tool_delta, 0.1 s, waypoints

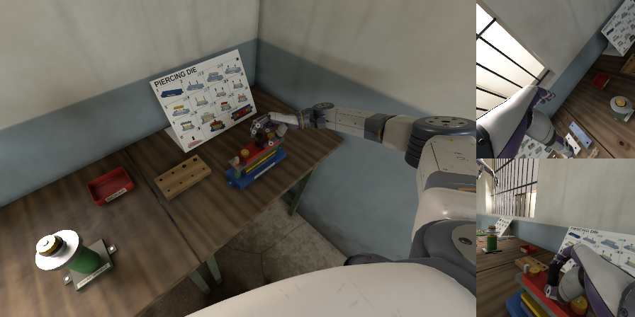R 77 513 510, -64 69 -34, -76 -51 40, 40, tips 15 19 125, 24 75 126, 6 75 126, -10 40 66, -21 39 60. L -590 138 33, 0 100 0, 35 0 -94, 96, tips 15 12 123, 21 -106 124, 4 -106 125, -13 -107 122, -28 -104 102. Base. Head -20 51. Camera 1518, 0 77 63, 100 0 0

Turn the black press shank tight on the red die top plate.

R500502501513497483499t500500500i500501500m500501500r500500500l500500500 L500499500 B500500500
